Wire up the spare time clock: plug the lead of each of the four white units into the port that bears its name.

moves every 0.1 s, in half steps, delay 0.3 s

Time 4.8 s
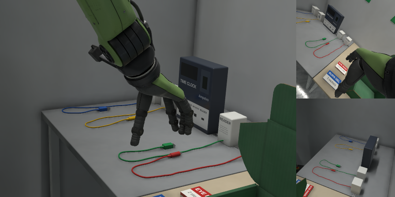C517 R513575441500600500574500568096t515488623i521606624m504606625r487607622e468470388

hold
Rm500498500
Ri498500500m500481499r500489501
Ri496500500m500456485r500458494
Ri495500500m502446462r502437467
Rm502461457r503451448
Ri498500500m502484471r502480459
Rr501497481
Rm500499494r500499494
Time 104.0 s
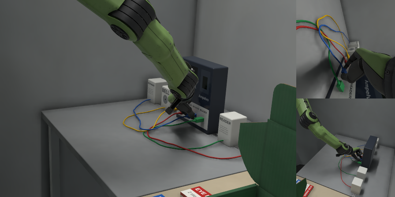C517 R544608570555574539448493585007t516531624i516562626m507545563r490543556e497523492

R498498498
R494488497496496504500
R489476493493492507500
R485470491486486505500m500499503r500499502
R481468492484482502500t500494500i500506500m500499506r500499505
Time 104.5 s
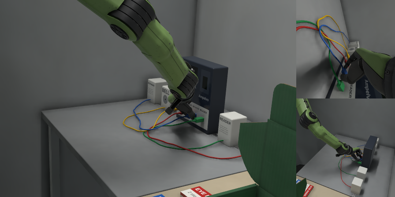C517 R544607570555574539448493585010t516529624i516564625m507545563r490543556e497523492

R475470493484478498500t500486501i499515501m499499507r500498506
R473474495481476496500t500479501i499522501m499500506r500498506
R467480495482476498500t499475500i499525500m500500505r500499505
R461486494482476500500t500474499i500525498
R459492492482478500500t500481498i500518497m500500502
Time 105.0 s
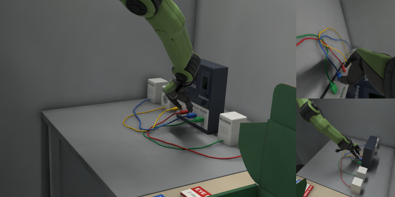C517 R538599567547581536434505575031t515515625i515579626m506543571r490540562e505505493

R459496490482480500500i500509498r500500501
R465498492486484501500
R477498494490490501500
R487500495
hold
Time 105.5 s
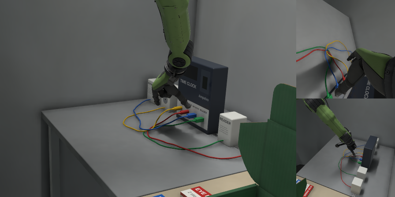C517 R528598565541586532421516559071t515489623i515606624m506543574r490540566e509495499

hold
R500498500
hold
hold
hold
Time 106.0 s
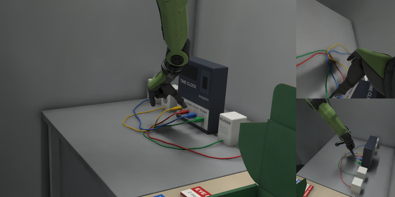C517 R526598565539587530419517557071t515488623i515606624m506543574r490540566e510492501

hold
hold
hold
hold
hold
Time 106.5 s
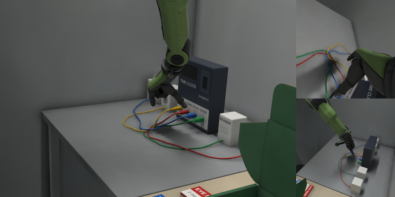C517 R526598565539587530419517557071t515488623i515606624m506543574r490540566e510492501

done
